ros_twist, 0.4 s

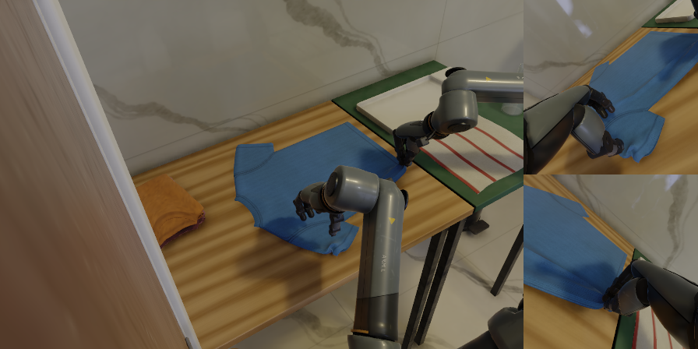R 602 -63 50, 0 0 -100, 100 1 0, 0, tips 14 39 124, 23 46 124, 6 52 125, -13 48 121. L 531 236 70, 1 -2 -100, -100 0 -1, 52, tips 16 -12 123, 27 -81 125, 6 -81 125, -15 -79 121. Base. Camera 21 593 766, 69 -30 -66, -47 -88 -10

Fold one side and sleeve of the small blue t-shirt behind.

right_twist: {linear: {x: 0.000, y: 0.000, z: 0.000}, angular: {x: 0.00, y: 0.00, z: 0.00}}
right_gripper: {position: 0.000}
right_thumb: {thumb_x: 0.000, thumb_y: 0.000, thumb_z: 0.000}
right_index: {index_x: 0.000, index_y: 0.000, index_z: 0.000}
right_middle: {middle_x: 0.000, middle_y: 0.000, middle_z: 0.000}
right_ring: {ring_x: 0.000, ring_y: 0.000, ring_z: 0.000}
left_twist: {linear: {x: -0.043, y: -0.017, z: -0.050}, angular: {x: 0.01, y: -0.03, z: 0.00}}
left_gripper: {position: 0.050}
left_thumb: {thumb_x: 0.002, thumb_y: -0.003, thumb_z: 0.003}
left_index: {index_x: 0.001, index_y: 0.004, index_z: 0.000}
left_middle: {middle_x: 0.000, middle_y: 0.003, middle_z: 0.000}
left_ring: {ring_x: 0.000, ring_y: 0.000, ring_z: 0.000}
cmd_vel: {linear: {x: 0.000, y: 0.000}, angular: {z: 0.000}}
